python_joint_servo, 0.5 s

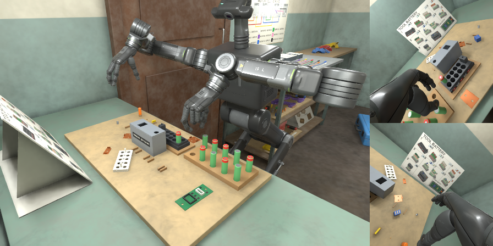R joints 122 64 -85 117 -99 86 -128, 487 -269 211, 0 0 -100, 100 0 0, 96, tips 15 -12 123, 21 106 124, 4 106 125, -13 107 122, -28 104 102. L joints 112 49 -89 130 68 -76 67, 449 111 118, 1 -1 -100, -95 31 -1, 30, tips 15 -24 124, 24 -69 126, 6 -69 125, -10 -41 65, -22 -40 58. Torso joints 175. Base. Camera 952 608 468, -61 -67 -43, -74 68 -1
right.servo_j([2.135, 1.123, -1.478, 2.037, -1.731, 1.497, -2.228])
right.gripper.move(0.096)
right.move_thumb(0.015, -0.012, 0.123)
right.move_index(0.021, 0.106, 0.124)
right.move_middle(0.004, 0.106, 0.125)
right.move_ring(-0.013, 0.107, 0.122)
right.move_little(-0.028, 0.104, 0.102)
left.servo_j([1.958, 0.847, -1.556, 2.264, 1.192, -1.327, 1.171])
left.gripper.move(0.030)
left.move_thumb(0.015, -0.024, 0.124)
left.move_index(0.024, -0.069, 0.126)
left.move_middle(0.006, -0.069, 0.125)
left.move_ring(-0.010, -0.041, 0.065)
left.move_little(-0.022, -0.040, 0.058)
torso.move(0.175)
base.move(0.000, 0.000, 0.000)

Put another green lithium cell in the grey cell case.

right.servo_j([2.134, 1.123, -1.479, 2.035, -1.732, 1.497, -2.229])
left.servo_j([1.872, 1.006, -1.575, 2.351, 1.156, -1.213, 1.005])
left.move_middle(0.006, -0.070, 0.126)
left.move_ring(-0.010, -0.040, 0.065)
left.move_little(-0.022, -0.039, 0.059)
